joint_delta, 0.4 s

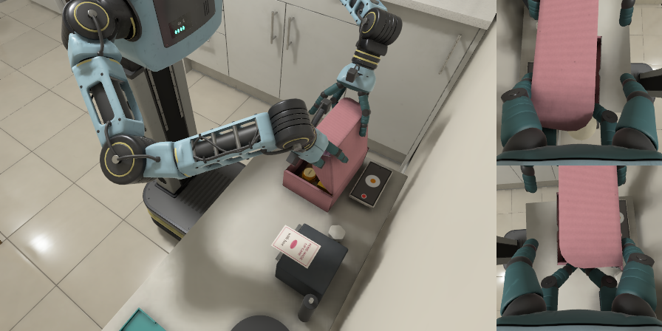R joints 51 32 -43 91 79 -87 47, 525 -79 165, 4 54 -84, 100 -7 0, 112, tips 19 -66 131, 19 66 131, -19 5 131, -19 -8 133. L joints 74 36 -76 86 -80 69 -136, 527 49 163, 0 -54 -84, -100 0 0, 112, tips 19 66 131, 19 -67 130, -19 -8 131, -19 5 131. Torso joints 667. Base. Camera 686 -555 755, -36 49 -80, 82 57 -2

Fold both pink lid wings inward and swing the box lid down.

R447527496556484531517500t500500500i500500500m500497498r500504498 L460537487555479462501499t500500500i500501500m500503498r500496498 B500500500
